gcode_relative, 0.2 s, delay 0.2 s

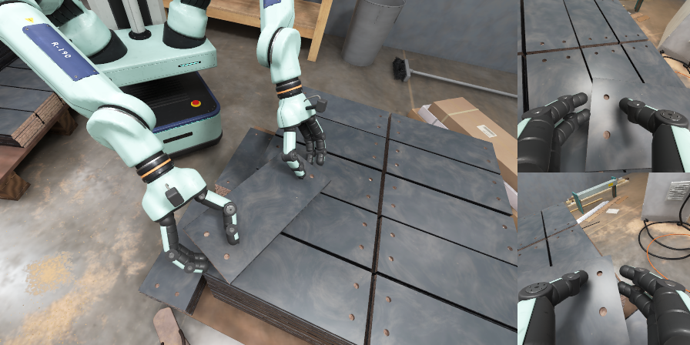R 957 -71 409, 72 24 -65, 13 -97 -21, 50, tips 0 -38 176, 15 36 178, -15 33 177. L 864 223 411, 64 6 -77, 35 -91 22, 50, tips 0 38 177, 15 -36 178, -15 -33 177. Camera 1116 -102 881, -49 34 -81, 48 87 8

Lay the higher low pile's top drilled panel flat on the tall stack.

T1 G91 G1 X4.6 Y26.8 Z-6.3 A-0.1 B0.0 C-0.9 S34.8
T1 M100 (middle) 0.0 1.4 0.4
T2 G91 G1 X26.6 Y30.1 Z-6.5 A-0.1 B0.0 C-1.7 S34.8
T2 M100 (middle) 0.0 -1.6 0.5
